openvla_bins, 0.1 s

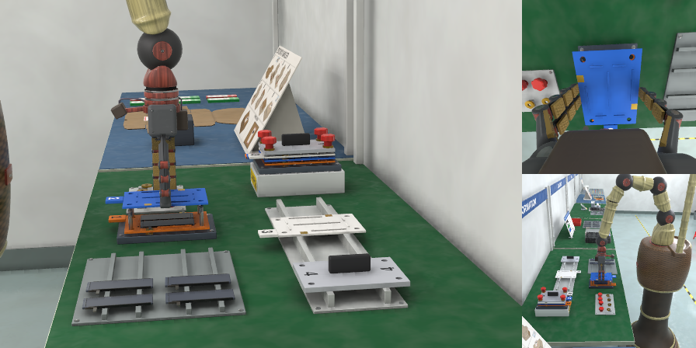R -183 41 1660, 1 97 22, 12 22 -97, 115. Base. Camera 1277, -2 -97 -22

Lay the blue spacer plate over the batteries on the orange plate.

128 129 128 128 128 128 204 128 128 128
